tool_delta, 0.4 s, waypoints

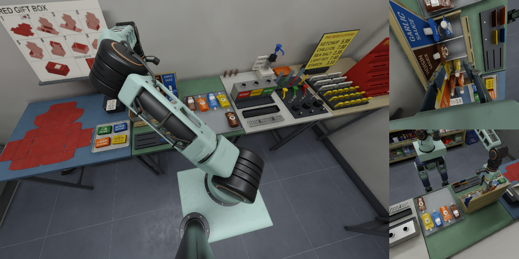R -258 527 582, -1 100 2, 22 2 -98, 55. Base. Camera 758, 0 87 50, 100 0 0

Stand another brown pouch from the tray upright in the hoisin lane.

R550514502498498483500 B500500500
